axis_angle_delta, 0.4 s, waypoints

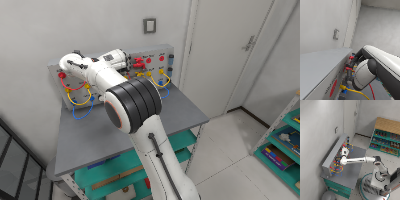R 762 -45 229, 45 -52 -73, -6 -83 55, 0, tips 25 52 154, 26 79 156, 9 64 89, -14 61 79, -31 60 72. Base. Head -23 38. Camera 20 123 586, 72 -31 -62, -40 -92 0

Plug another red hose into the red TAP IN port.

position: 0.3 0.1 -0.1; rotation: -0.21 -0.45 -0.87 1.5; gripper: 0.0; thumb: 0.4 2.5 -1.4; index: 0.5 -2.4 -1.6; middle: 0.0 0.0 0.1; ring: -0.1 0.0 0.0; little: 0.1 0.0 0.1
base: 0.0 0.0 0.0
head: 0.6 0.1
